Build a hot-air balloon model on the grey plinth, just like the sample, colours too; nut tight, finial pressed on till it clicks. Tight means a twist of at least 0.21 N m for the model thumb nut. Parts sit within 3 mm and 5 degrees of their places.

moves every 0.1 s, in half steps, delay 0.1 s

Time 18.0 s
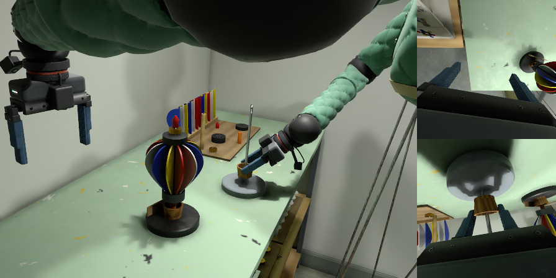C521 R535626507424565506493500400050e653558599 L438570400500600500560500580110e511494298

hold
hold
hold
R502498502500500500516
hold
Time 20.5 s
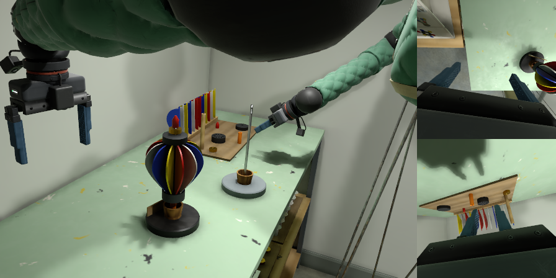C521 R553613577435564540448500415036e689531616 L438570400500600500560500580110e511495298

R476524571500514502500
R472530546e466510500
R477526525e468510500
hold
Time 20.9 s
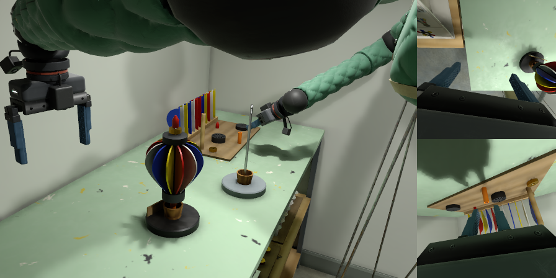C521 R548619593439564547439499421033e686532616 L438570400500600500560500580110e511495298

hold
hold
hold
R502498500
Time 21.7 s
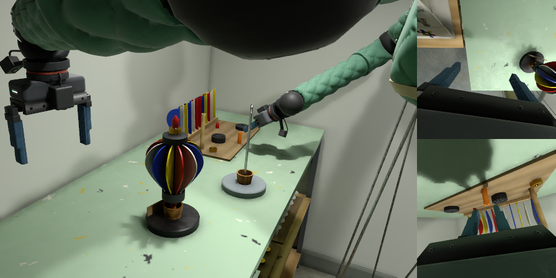C521 R546621594439564547439500421033e684532616 L438570400500600500560500580110e511495298

hold
hold
R492508508
R483518515
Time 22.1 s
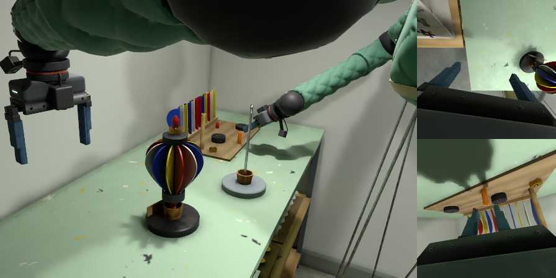C521 R546621594439564547439500421033e684533616 L438570400500600500560500580110e511494298

R475526519
R477526521
R479524521
R483518517
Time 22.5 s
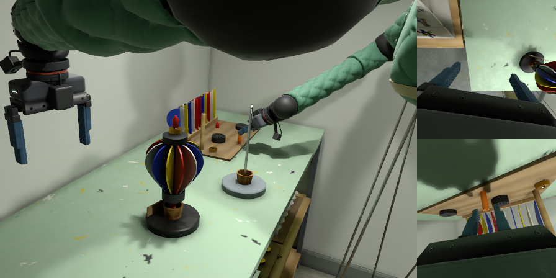C521 R541626597439564547439500421033e680535615 L438570400500600500560500580110e511495298

R491510511
hold
hold
R502498500500500500467
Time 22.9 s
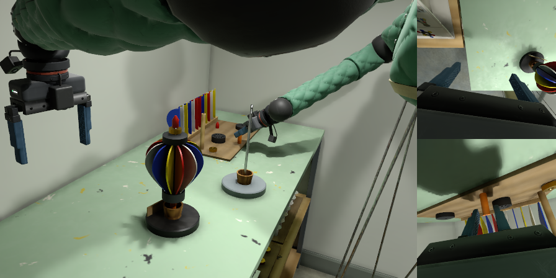C521 R539629600439564547439500421033e678536615 L438570400500600500560500580110e511494298

R502498500
hold
hold
hold
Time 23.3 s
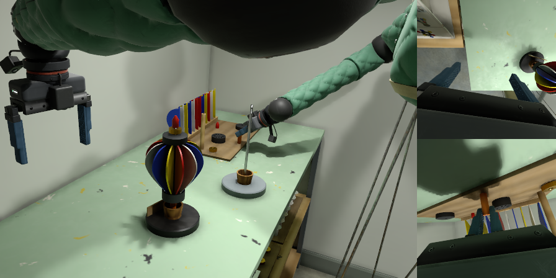C521 R538629600439564547439500421015e677536615 L438570400500600500560500580110e511494298

hold
hold
hold
R504498500
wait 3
R504472500
R504446496500498500500
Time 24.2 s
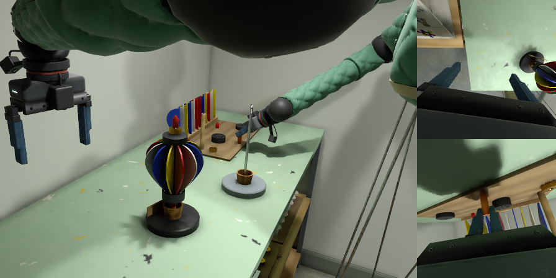C521 R539627599439564547439500421015e678536615 L438570400500600500560500580110e511494298

R503426480500494500500
R502418456500486500500
R502412432500478500500
R503404414500472500500
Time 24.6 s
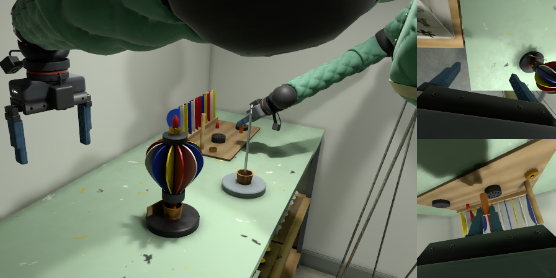C521 R539611591435564541446500416015e681529619 L438570400500600500560500580110e511494298

R503406402500468500500
R503410398500466502500e491462517
R504416392498466502500
R504420390498464500500
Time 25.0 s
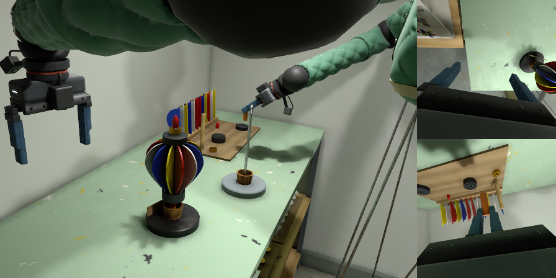C521 R539592570427564525467500406015e681521622 L438570400500600500560500580110e511494298

R504426386500462500500
R504426384500462500500
R506426382498462500500
R506424386498462500500
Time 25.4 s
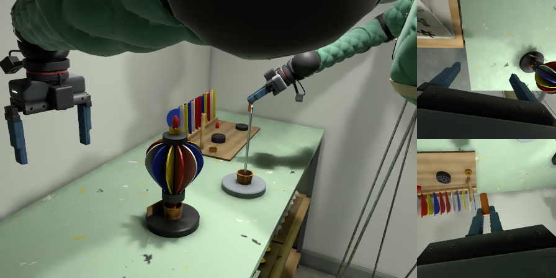C521 R540579549423564508490500401015e678518623 L438570400500600500560500580110e511494298

R506424390500464500500
R506424392500466500500
R507438413500472500500
R507454442498480500500
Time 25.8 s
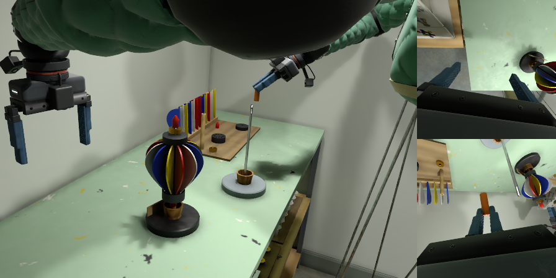C521 R541563525424564488516500401015e665512626 L438570400501600500560500580110e511494298

R504474470498490500500
R503486488
R504494496500498502500
hold
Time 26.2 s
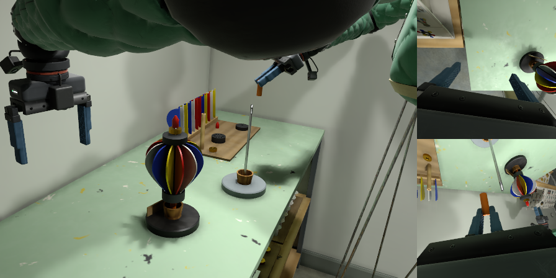C521 R541559521425564484521500402015e663510626 L438570400500600500560500580110e511494298

hold
hold
R495500484
R488500467
R481500453
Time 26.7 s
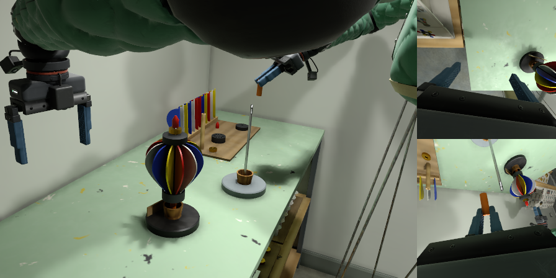C521 R541559520425563483522500402015e661511626 L438570400500600500560500580110e511494298

R481500453
R482502455
R486504463
R493510476
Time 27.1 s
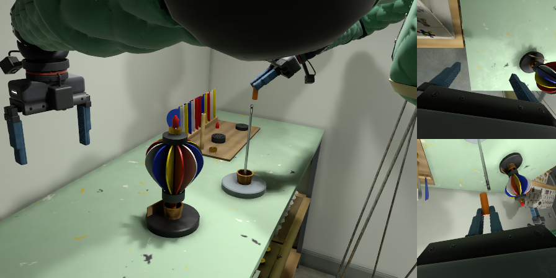C521 R536560509425564483521500402015e647518622 L438570400501600500560500580110e511494298

R499514490
R504516498
R504514500
R504508502
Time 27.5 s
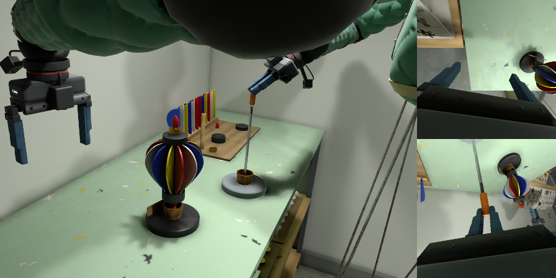C521 R535564507425563483521500402015e646521620 L438570400500600500560500580110e511494298

hold
hold
hold
R504500500
R504514500
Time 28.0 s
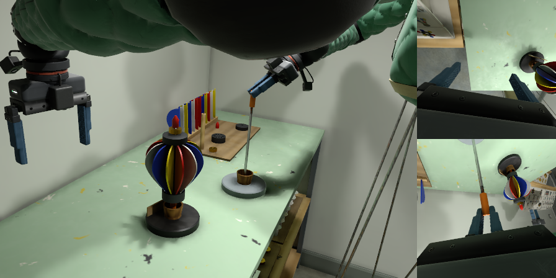C521 R535565507425563483521500402015e646521620 L438570400501600500560500580110e511494298

R504532500
R502556500
R502574500
R504588500
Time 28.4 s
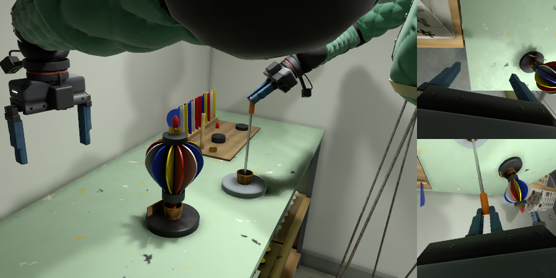C521 R535571507425563483521500402015e648524619 L438570400500600500560500580110e511494298

R504592500
R504596502
R504598502
R504596500
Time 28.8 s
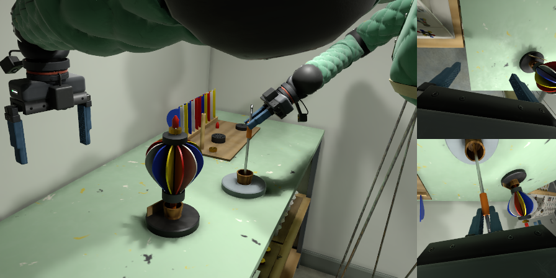C521 R535591507425563483522500402014e651534615 L438570400500600500560500580110e511494298

R504598500
R504598500
R504592500
R504576500
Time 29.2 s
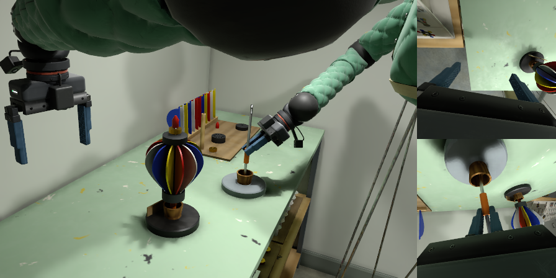C521 R535611507425563483522500402014e654544609 L438570400500600500560500580110e511494298

R504552500
R504526500
hold
hold
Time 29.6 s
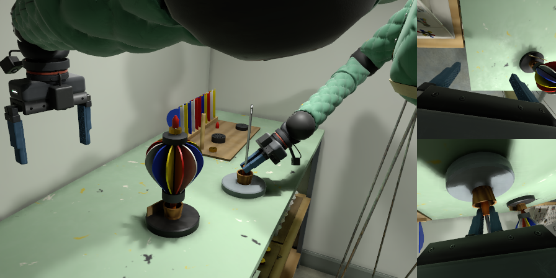C521 R535624507424563483521500402014e656550605 L438570400500600500560500580110e511494298

hold
R504498500500500498515
R504498500500500498510
hold
R502496502
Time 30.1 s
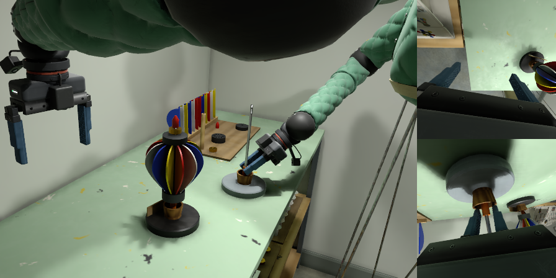C521 R535624507425564483521500402029e656550606 L438570400500600500560500580110e511494298

hold
hold
R510490501
R522476503
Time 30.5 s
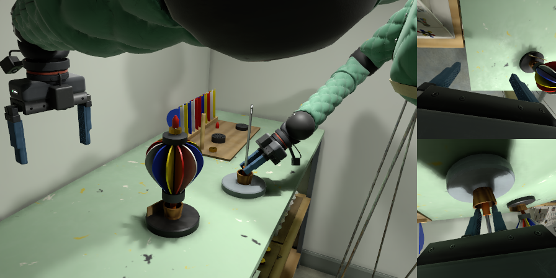C521 R535624507425564483521500402024e656549606 L438570400500600500560500580110e511494298

R534458508
R545448512
R541452526500504502504
R525470549500510500500
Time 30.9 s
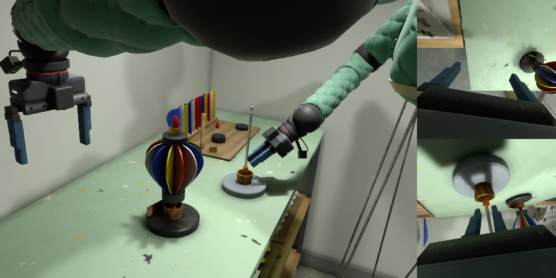C521 R542616509425564484521500402024e663544610 L438570400500600500560500580110e511494298

R504486580500518500507
R490494609500526500500
R487500627500532500509
R487502637500536500500
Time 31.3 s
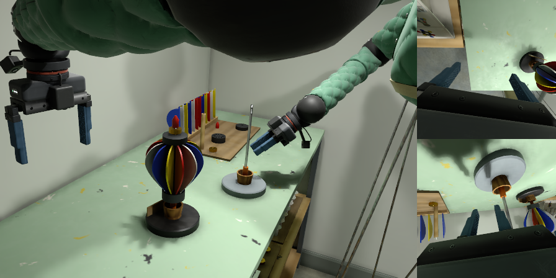C521 R543613523424564493510500400035e669540613 L438570400500600500560500580110e511495298

R487504639500540500510
R485506635500542500500
R483510639500544500509
R481514635500542500500
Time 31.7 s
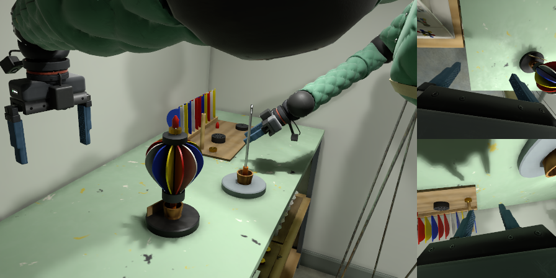C521 R539614552425565513482499402054e677537615 L438570400500600500560500580110e511494298

R477518633502540500508
R473522628502538500500
R472524616500532500505
R471526602500526500500
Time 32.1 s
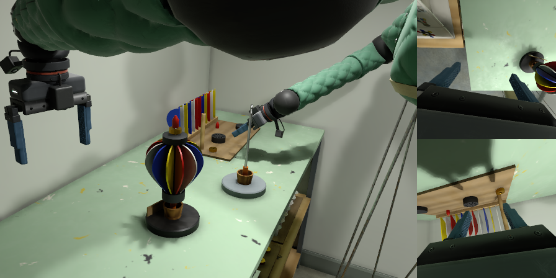C521 R534618579432565534455500410071e677537614 L438570400500600500560500580110e511495298

R472528574500518500500
R467530550
R473524525
R489512511
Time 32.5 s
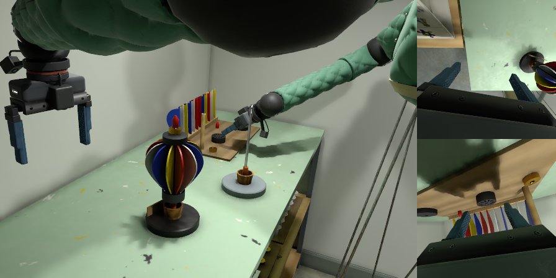C521 R527625596437565542444499417076e671540613 L438570400500600500560500580110e511494298

hold
hold
hold
R492508506
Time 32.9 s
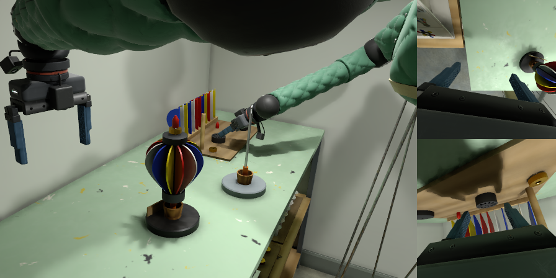C521 R525627597437565543444499417076e670541612 L438570400500600500560500580110e511494298

R481518513
R475524517
R477526519
R477524517
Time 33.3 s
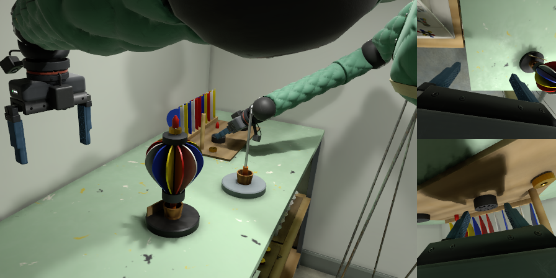C521 R521631600437565543444500417076e665543611 L438570400500600500560500580110e511494298

R481518513
R491508511
hold
hold
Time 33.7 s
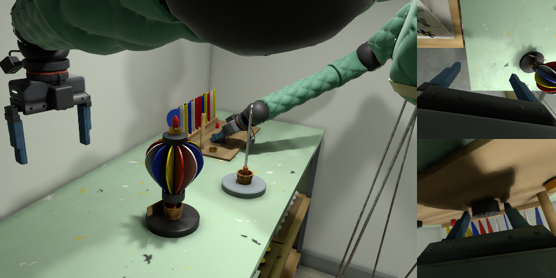C521 R517635602437565543444500417076e662544610 L438570400501600500560500580110e511494298

R504498498500500500460
R502498500500500500460
R502498500500500500460
R502498500500500500490
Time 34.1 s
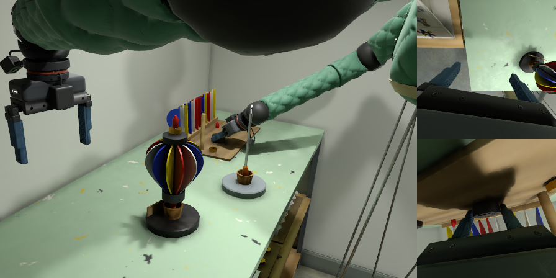C521 R517635602437565543444500417056e662544610 L438570400500600500560500580110e511494298

R502498500500500500490
R502498500500500500490
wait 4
R504472500
R504444496e495474516
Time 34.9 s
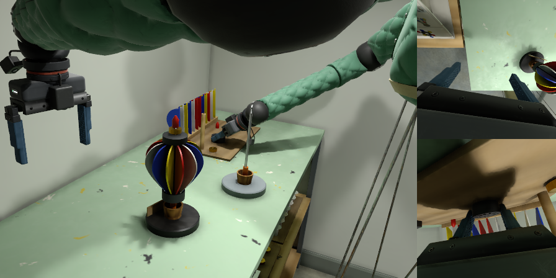C521 R517635602437565543444500417056e662544610 L438570400500600500560500580110e511494298

R505428480e497470518
R512428457e501478514
R514424433500498502500e501486510
R518420417500496500500
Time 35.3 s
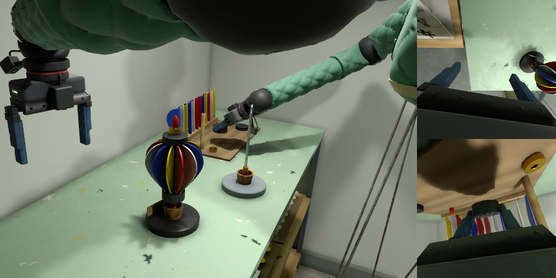C521 R519620596437565543444500417056e664539613 L438570400501600500560500580110e511494298

R521418409500496500500
R521418407500496500500
R521422403500496500500
R521426401500496500500
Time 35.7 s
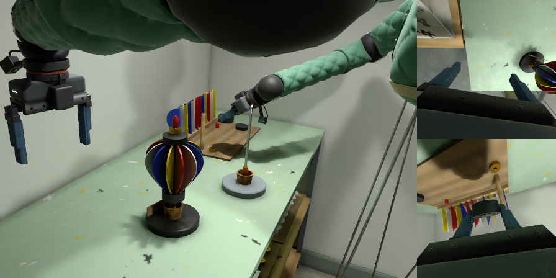C521 R523602574436565540447500415056e664536615 L438570400500600500560500580110e511494298

R522430397500496500500
R522430395500496500500
R522432395500496500500
R522430393
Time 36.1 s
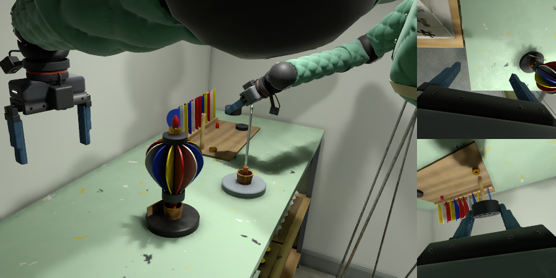C521 R527589555435565539449500414056e661538614 L438570400500600500560500580110e511494298

R521434399500498500500
R520430395
R520432397
R521434401
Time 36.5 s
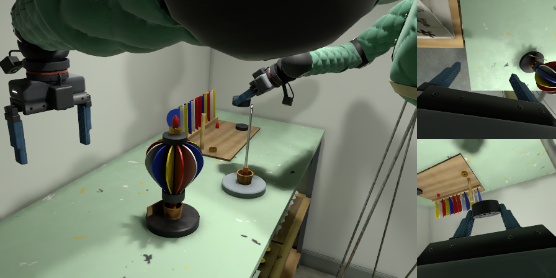C521 R532574531434565538450500413056e647544608 L438570400500600500560500580110e511494298

R516448423
R511464447500498500500
R508480472
R507488488
